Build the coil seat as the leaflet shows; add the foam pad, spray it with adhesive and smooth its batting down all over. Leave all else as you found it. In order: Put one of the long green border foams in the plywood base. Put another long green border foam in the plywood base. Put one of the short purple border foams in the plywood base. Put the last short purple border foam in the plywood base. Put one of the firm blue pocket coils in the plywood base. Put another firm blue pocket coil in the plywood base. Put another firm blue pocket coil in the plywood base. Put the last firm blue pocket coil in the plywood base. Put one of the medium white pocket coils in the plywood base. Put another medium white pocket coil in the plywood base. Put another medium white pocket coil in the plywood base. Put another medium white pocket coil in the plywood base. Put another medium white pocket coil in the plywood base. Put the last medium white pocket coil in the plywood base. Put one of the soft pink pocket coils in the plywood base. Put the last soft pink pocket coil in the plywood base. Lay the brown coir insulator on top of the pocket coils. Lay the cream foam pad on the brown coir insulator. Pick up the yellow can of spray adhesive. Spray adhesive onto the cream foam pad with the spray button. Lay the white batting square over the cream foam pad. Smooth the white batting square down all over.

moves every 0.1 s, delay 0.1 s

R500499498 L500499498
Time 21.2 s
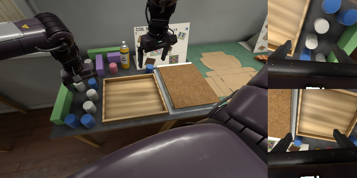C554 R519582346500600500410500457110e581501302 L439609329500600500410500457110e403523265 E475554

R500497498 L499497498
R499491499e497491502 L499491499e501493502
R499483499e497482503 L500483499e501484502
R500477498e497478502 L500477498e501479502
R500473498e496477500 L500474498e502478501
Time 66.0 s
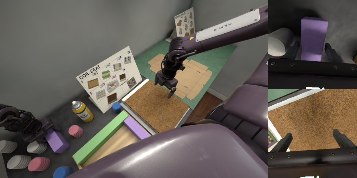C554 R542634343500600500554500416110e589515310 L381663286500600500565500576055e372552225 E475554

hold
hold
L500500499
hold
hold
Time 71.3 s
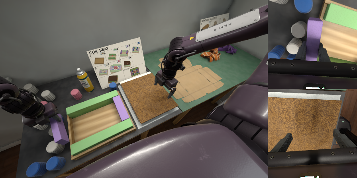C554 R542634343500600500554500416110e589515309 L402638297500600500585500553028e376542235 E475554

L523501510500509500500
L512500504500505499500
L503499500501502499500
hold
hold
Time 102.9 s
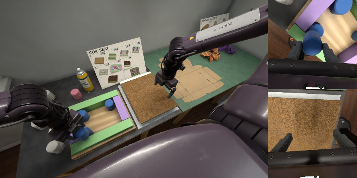C554 R542634343500600500554500416110e589515309 L437634285500600499543501590055e385532250 E475554

L541499527501496500500e532500541
L541499527500497500500e533504538
L540499526500497499500e534504533
L538499525501497499500
L532499520501497500500
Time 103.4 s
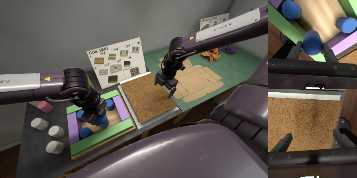C554 R542634343500600500554500416110e588515309 L460634301500600499536501593055e403533270 E475554

L524499514
L513500507500499500500
hold
L499499499
hold
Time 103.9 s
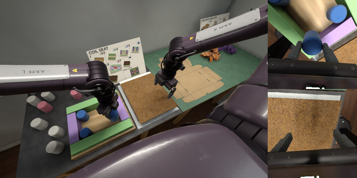C554 R542634343500600500554500416110e588515309 L469634306500600499534501594055e410534274 E475554

hold
hold
hold
L498500498
hold
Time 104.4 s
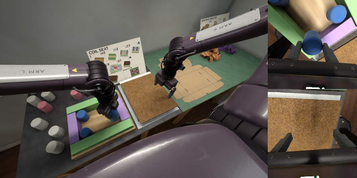C554 R542634343500600500554500416110e588515309 L469633307500600500534500594055e410534274 E475554

L499499498
hold
hold
L500514498
L499529498
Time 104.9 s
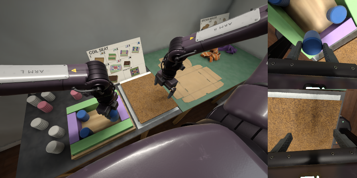C554 R542634343500600500554500416110e588515309 L469636307500600500534500594055e410536275 E475554

L499535498
L499535499e507519507
L499531498
L500524497
L502514497
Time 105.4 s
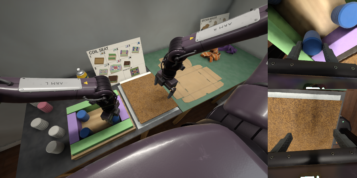C554 R542634343500600500554500416110e588515309 L469654306500600499534501594055e413546278 E475554

L504506497501500500510
L503502498501500500506
L501500498
hold
hold
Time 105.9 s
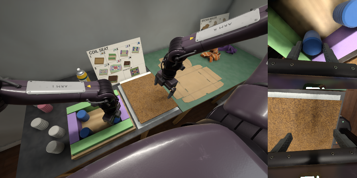C554 R542634343500600500554500416110e588515309 L470656306500600500534500594061e414547278 E475554

hold
hold
hold
L496485497500500499513
L489472496
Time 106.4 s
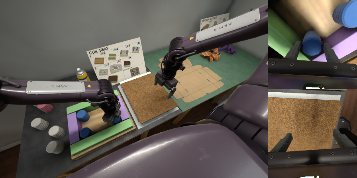C554 R542634343500600499554500416110e588515309 L469653305500600500534500594061e412546277 E475554

L472476493500500500500
L456487490e469486478
L449495489e467489474
L448498489e468493472
L448499489e471495471
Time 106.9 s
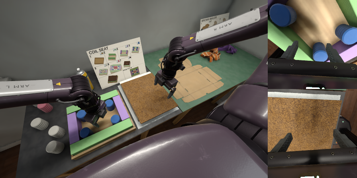C554 R542634343500600500554500416110e588515309 L447646301500600500534500594074e395538264 E475554

L449500489e474495470
L449500489
L449499489
L448499490e476507464
L448500490e479511465
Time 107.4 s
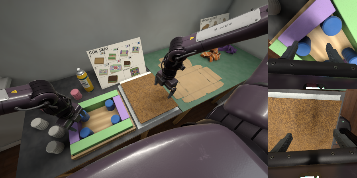C554 R542634343500600500554500416110e589515309 L418646296500600500534499594074e380538245 E475554

L448501488e483513467
L449500489e487511470
L450499489e489513471
L453501490
L467509492
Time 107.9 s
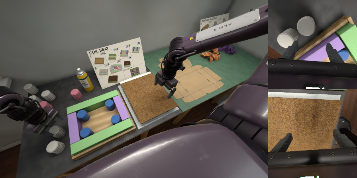C554 R542634343500600500554500416110e589515310 L390647291501600500534500594074e373544227 E475554

L482515496
L493511498
hold
hold
hold
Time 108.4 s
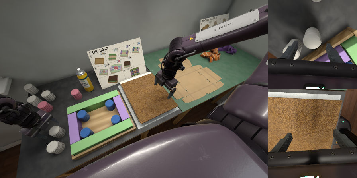C554 R542634343500600500554500416110e589515310 L385652290500600500534500594074e373546226 E475554

L500499499
hold
L501504499
L502511499
L502515499
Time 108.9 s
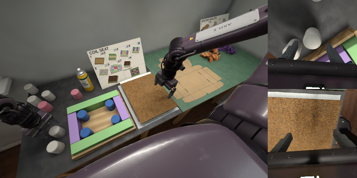C554 R542634343500600500554500416110e589515310 L386654290500600500534500594074e373547227 E475554

L501514499
L501510498
hold
hold
L500499499500500500477
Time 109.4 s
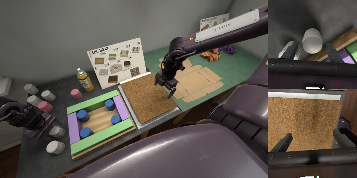C554 R542634343500600500554500416110e589515310 L386659290500600500534500594074e373549228 E475554

hold
hold
hold
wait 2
L501497499500500500493
L501484499500500500504
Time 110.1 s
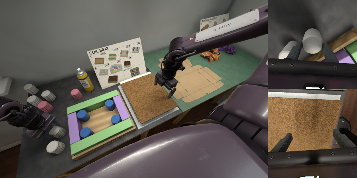C554 R542634343500600500554500416110e589515310 L386658290500600500534500594056e373549228 E475554

L500470499
L500459499
L503454500e501482494
L513460507e504481506
L525471515e506487519
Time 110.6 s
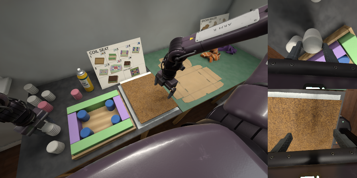C554 R542634343500600500554500416110e589515310 L387639290500600501534499594056e373540224 E475554

L535484521e508493529
L540495525e511497537
L541500526e514498540
L541500525e517500540
L542500524e519500538
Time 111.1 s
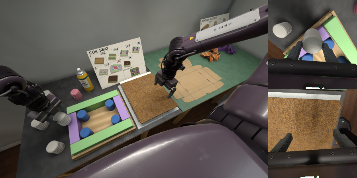C554 R542634343500600500554500416110e589515309 L407634303500600499534501594056e379538242 E475554

L541500524
L540499524
L537499522
L530499518
L521500513
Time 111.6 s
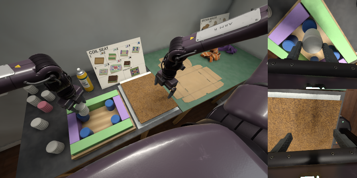C554 R542634343500600500554500416110e589515309 L429633317500600500534500594056e391539260 E475554

L510500506
L502499500
hold
hold
hold
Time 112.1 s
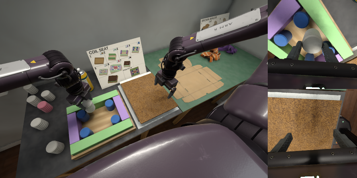C554 R542634343500600500554500416110e589515309 L433633319500600500534500594056e393539262 E475554

hold
L499514499
L499529499
L499535498e505517508
L499534499e505515507
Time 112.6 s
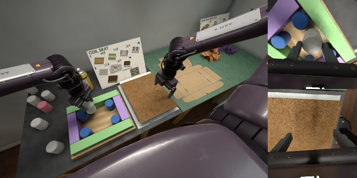C554 R542634343500600500554500416110e588515309 L433642320500600500534500594056e394544264 E475554

L500531499
L499525499
L497514499
L495506500500500500510
L496502500500500500506
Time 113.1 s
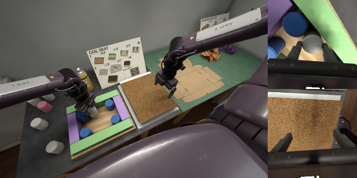C554 R542634343500600500554500416110e589515309 L432655320500600500534500594056e395550266 E475554

hold
hold
hold
hold
hold
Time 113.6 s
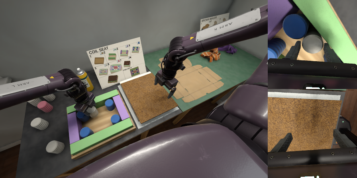C554 R542634343500600500554500416110e588515309 L432656320500600500534500594061e395550266 E475554

hold
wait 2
L497484495500500500513
L492471489
L482476475
L472488462
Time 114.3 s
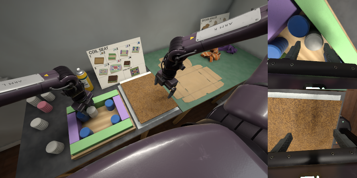C554 R542634343500600499554500416110e588515309 L429648317500600500534500594068e389545260 E475554

L468495457e472493462
L467498457e475494460
L467500457e478497458
L468500457
L468500457
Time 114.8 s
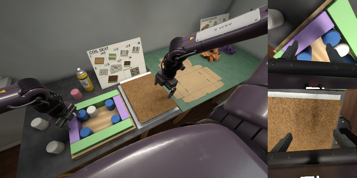C554 R542634343500600500554500416110e589515309 L411646294500600500534500594074e376543235 E475554

L468500457
L468500458
L470501461e494511449
L478509471
L488516483
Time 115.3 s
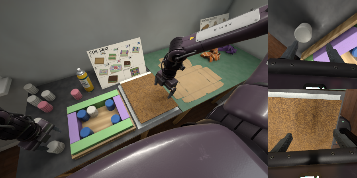C554 R542634343500600500554500416110e589515310 L394647273501600500534500594074e371548208 E475554

L495511493
hold
L501499500
hold
hold
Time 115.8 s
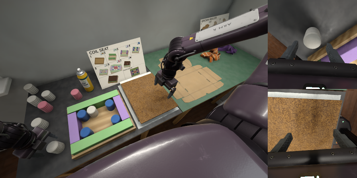C554 R542634343500600500554500416110e589515310 L392652269500600499534500594074e371549207 E475554

hold
L501499500
hold
hold
hold
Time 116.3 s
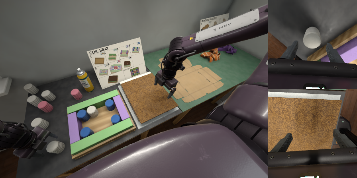C554 R542634343500600500554500416110e589515310 L392651270500600500534500594074e371549207 E475554

L501508499
L501515499e499509505
L501516499e499511504
L501512498e500506505
L501506499
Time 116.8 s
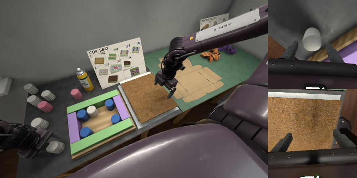C554 R542634343500600500554500416110e589515310 L393657270500600499534500594074e371552209 E475554

hold
hold
L501500498501500500477
hold
L500499499
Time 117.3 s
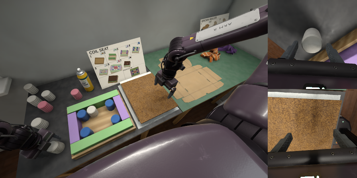C554 R542634343500600500554500416110e589515310 L393658269500600500534500594074e371552208 E475554

hold
hold
hold
L500497499
L500482499500500500493
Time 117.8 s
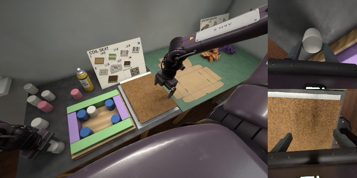C554 R542634343500600500554500416110e589515310 L393658270500600500534500594056e371552208 E475554

L502465500500500500504
L508455504
L514454511
L524463521
L534476530e503480547
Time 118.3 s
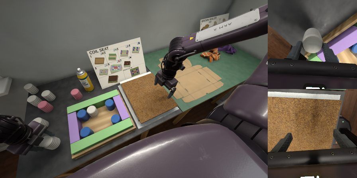C554 R542634344500600500554500416110e589515310 L399636276500600501534499594056e371547211 E475554

L539488535e508476557
L539496536e513483558
L540499535500500500500
L538500533
L532500527e519492541
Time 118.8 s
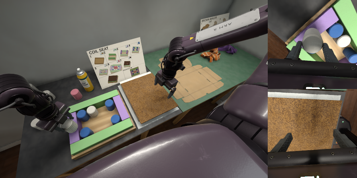C554 R542634343500600500554500416110e589515309 L420634295500600499534501594056e378539240 E475554

L523499519e517489529
L511499510e510494515
hold
hold
hold
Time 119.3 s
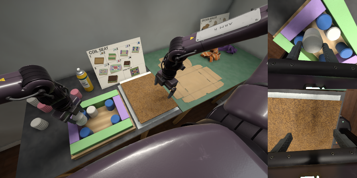C554 R542634343500600500554500416110e589515309 L426633300500600500534500594056e383536248 E475554

hold
hold
L499509499
L499520498
L499529498
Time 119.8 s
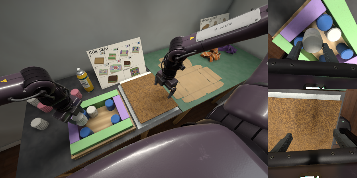C554 R542634343500600500554500416110e588515309 L426638300500600500534500594056e382538249 E475554

L499533498
L499532498
L499529499
L499521498
L499511498501500500510
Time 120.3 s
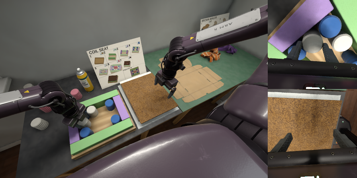C554 R542634343500600500554500416110e589515309 L426654300500600500534500594056e383547252 E475554

L499504498500500500506
L499501499500500500500
hold
hold
hold
